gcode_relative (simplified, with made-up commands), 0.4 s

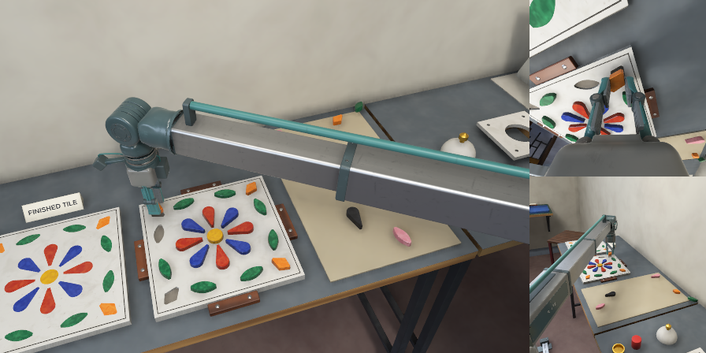R 789 714 49, 0 0 -100, 87 -49 0, 24. Base. Camera 69 776 780, 65 -30 -70, -46 -89 -4

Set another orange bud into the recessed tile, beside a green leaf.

G91 G1 X0.0 Y0.1 Z-11.4 A0.0 B0.0 C0.2 S13.9
